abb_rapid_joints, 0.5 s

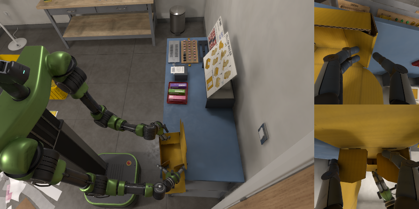R joints 1 10 70 -112 43 -20, 597 -42 830, 5 82 -58, -99 -1 -10, 126, tips 0 -79 145, 12 43 147, -12 107 125. L joints -21 4 100 -47 -98 -63, 552 156 884, 45 4 -89, -9 100 0, 29, tips 0 23 145, 12 -25 147, -12 -23 146. Torso joints 667. Base. Camera 620 -424 2155, -10 54 -83, 100 4 -9
T_ROB_R: MoveAbsJ [0.5,10.4,69.6,-111.6,43.4,-20.1], vmax, fine, tool0;
T_ROB_R: g_MoveTo 126.1;
T_ROB_R: Set_thumb [0.0,-79.2,144.6];
T_ROB_R: Set_index [11.5,43.2,146.8];
T_ROB_R: Set_middle [-11.5,106.6,125.2];
T_ROB_L: MoveAbsJ [-21.0,3.9,99.9,-47.5,-97.8,-63.2], vmax, fine, tool0;
T_ROB_L: g_MoveTo 29.4;
T_ROB_L: Set_thumb [0.0,22.6,145.3];
T_ROB_L: Set_index [11.5,-25.0,146.7];
T_ROB_L: Set_middle [-11.5,-22.8,146.3];
Set_torso [667.5];
Set_base [0.0,0.0,0.0];

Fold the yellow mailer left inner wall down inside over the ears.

T_ROB_R: MoveAbsJ [0.1,10.0,68.5,-109.0,42.4,-25.1], vmax, fine, tool0;
T_ROB_R: Set_thumb [0.0,-75.5,146.7];
T_ROB_R: Set_index [11.5,44.8,147.3];
T_ROB_R: Set_middle [-11.5,105.6,126.3];
T_ROB_L: MoveAbsJ [-9.7,8.6,102.1,-28.8,-104.5,-78.2], vmax, fine, tool0;
T_ROB_L: g_MoveTo 28.3;
T_ROB_L: Set_thumb [0.0,22.5,145.3];
T_ROB_L: Set_index [11.5,-22.2,146.6];
T_ROB_L: Set_middle [-11.5,-22.4,146.3];
Set_torso [666.6];
Set_base [-0.1,-0.1,0.0];
